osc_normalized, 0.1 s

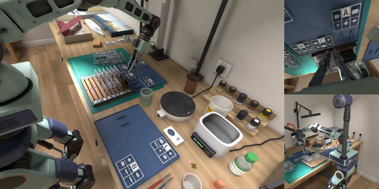R 556 161 869, -45 0 -89, 0 -100 0, 14. Base. Camera 208 -489 1338, 42 60 -68, 85 -52 6

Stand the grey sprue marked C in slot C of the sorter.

[-0.004, 0.049, -0.063, 0.000, 0.000, 0.000, 0.80, 0.000, 0.000, 0.000]
